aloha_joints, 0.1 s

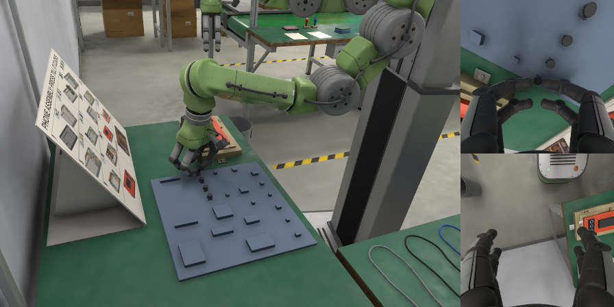R joints 6 -23 95 46 107 162 11, 472 -241 213, 0 0 -100, 0 100 0, 126, tips 18 -74 147, 18 74 147, -18 74 147, -18 -74 147. L joints 3 10 16 77 144 122 0, 544 200 11, 9 -9 -99, 72 69 0, 11, tips 18 14 130, 18 -14 131, -18 -14 130, -18 14 131. Torso joints 748. Camera 558 938 537, -12 -83 -54, -99 12 5
[0.057, 0.178, 0.273, 1.350, 2.505, 2.126, -0.006, 0.09, 0.018, 0.014, 0.130, 0.018, -0.014, 0.131, -0.018, -0.014, 0.130, -0.018, 0.014, 0.131, 0.111, -0.405, 1.659, 0.799, 1.876, 2.829, 0.194, 1.00, 0.018, -0.074, 0.147, 0.018, 0.074, 0.147, -0.018, 0.074, 0.147, -0.018, -0.074, 0.147, 0.748]

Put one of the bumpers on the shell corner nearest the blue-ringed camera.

[0.057, 0.177, 0.273, 1.350, 2.505, 2.126, -0.006, 0.01, 0.018, 0.008, 0.130, 0.018, -0.009, 0.131, -0.018, -0.009, 0.130, -0.018, 0.009, 0.131, 0.111, -0.405, 1.659, 0.799, 1.876, 2.829, 0.194, 1.00, 0.018, -0.074, 0.147, 0.018, 0.074, 0.147, -0.018, 0.074, 0.147, -0.018, -0.074, 0.147, 0.748]
